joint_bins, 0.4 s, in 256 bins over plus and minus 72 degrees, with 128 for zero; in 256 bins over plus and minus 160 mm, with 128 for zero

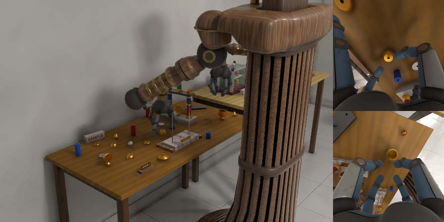R joints 89 69 -99 129 68 -97 -111, 471 -415 912, 0 0 -100, -89 47 0, 50, tips 0 -35 179, 34 0 179, 0 34 179, -34 0 179. L joints 24 56 -94 92 56 -88 -89, 610 -27 759, 0 0 -100, 94 35 0, 49, tips 0 35 164, 143 0 160, 0 -34 164, -146 0 157. Torso joints 354. Base. Camera -878 1619 1713, 62 -70 -36, -75 -66 -1

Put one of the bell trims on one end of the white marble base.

128 128 128 128 128 128 128 65 128 128 128 128 128 128 128 128 128 128 128 128 127 128 128 127 128 129 127 65 128 128 128 128 128 128 128 128 128 128 128 128 128 128 128 128
